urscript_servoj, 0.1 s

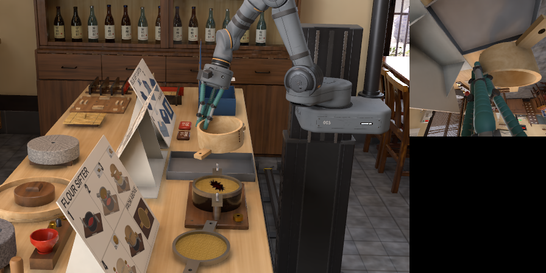R joints 46 69 14 129 31 44 -1, 152 -437 179, 33 -26 -91, -29 89 -36, 13. Torso joints 768. Base. Camera 1997 -396 772, -95 -2 -32, -2 100 2
servoj([0.8078, 1.1968, 0.2520, 2.2598, 0.5323, 0.7636, -0.0143])
rq_move(228)
set_torso([0.768])
set_base([0.000, 0.000, 0.0000])

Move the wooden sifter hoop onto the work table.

servoj([0.8629, 1.2866, 0.2366, 2.2924, 0.5537, 0.7301, -0.0147])
rq_move(254)
